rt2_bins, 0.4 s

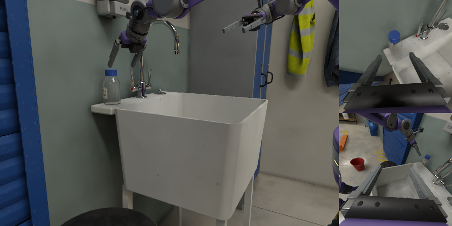R 400 -243 604, 38 84 -39, 92 -39 6, 80. L 744 4 476, 67 -31 -67, -42 -91 0, 80. Camera 132 729 491, 48 -85 -21, -87 -49 1

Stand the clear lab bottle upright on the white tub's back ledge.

1 128 128 128 128 128 128 0 128 128 128 128 128 128 0
